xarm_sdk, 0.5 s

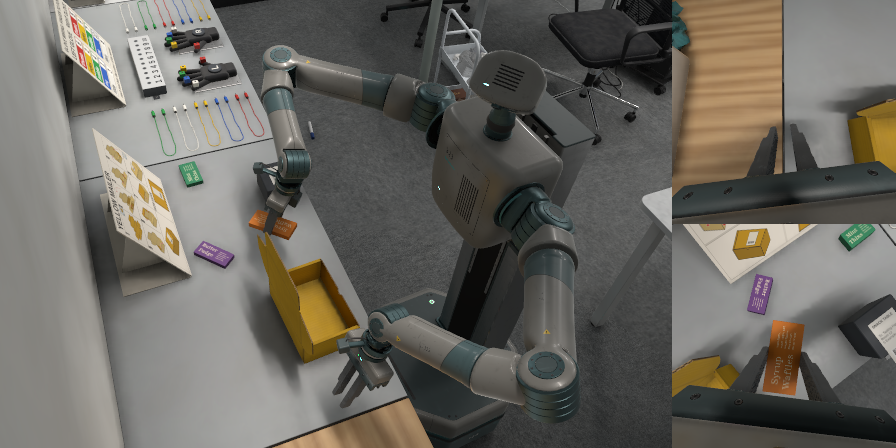R 536 -256 133, 18 -19 -96, -74 -67 0, 57. L 581 289 119, 38 2 -93, 6 -100 0, 24. Base. Camera 912 829 1427, -31 -58 -75, -90 43 4
right.set_servo_cartesian([535.7, -256.2, 133.3, -179.7, -15.5, -47.7])
right.set_gripper_position(377)
left.set_servo_cartesian([581.1, 289.2, 118.6, 179.9, -22.1, 3.7])
left.set_gripper_position(161)
base.move(0.0, 0.0, 0.0)

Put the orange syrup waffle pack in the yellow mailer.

right.set_servo_cartesian([458.6, -136.6, 142.7, -180.0, -15.0, -23.6])
right.set_gripper_position(362)
left.set_servo_cartesian([581.1, 289.5, 118.4, 179.9, -22.0, 3.7])
base.move(0.0, 0.2, 0.0)
